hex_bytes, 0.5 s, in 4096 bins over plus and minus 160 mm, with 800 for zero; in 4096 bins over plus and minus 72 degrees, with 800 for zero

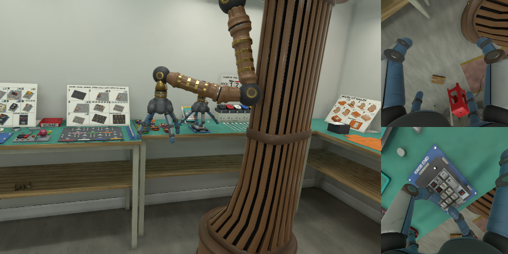R 89 456 1850, -3 100 8, 32 9 -94, 31, tips 0 -25 163, 146 0 157, 0 25 162, -146 0 158. L -129 362 1244, 0 100 0, 78 0 62, 195, tips 0 110 179, 110 0 179, 0 -110 179, -110 0 179. Base. Camera 1276, 2 25 97, 100 -7 0

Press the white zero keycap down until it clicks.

80580C88B8087FE801D84800800800800800800800800800800800800800800800800800800000800800800800800800800800800800800800800800800
